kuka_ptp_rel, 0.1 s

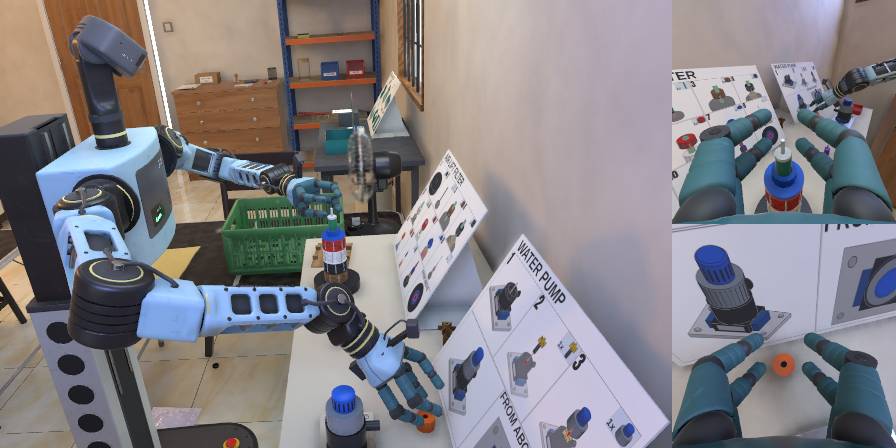R joints 90 71 -110 98 43 -45 160, 599 -427 856, 66 -20 -72, -30 -95 -1, 41, tips 19 -29 131, 19 29 131, -19 29 131, -19 -29 131. L joints 29 60 -45 129 -124 9 -85, 482 45 1018, 57 -82 -5, -82 -57 -1, 26, tips 18 21 131, 19 -21 131, -19 -21 131, -19 21 131. Torso joints 643. Base. Camera 450 -1060 1451, 4 91 -40, 100 -7 -7

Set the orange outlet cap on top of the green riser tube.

R: PTP_REL {A1 -0.95, A2 -0.77, A3 0.00, A4 -0.89, A5 -0.80, A6 0.63, A7 0.91}
R: GRIP(27.7)
R: SET_thumb({thumb_x 0.0, thumb_y 4.0, thumb_z 0.0})
L: PTP_REL {A1 0.99, A2 4.88, A3 1.69, A4 2.22, A5 2.83, A6 1.15, A7 1.79}
L: GRIP(26.0)
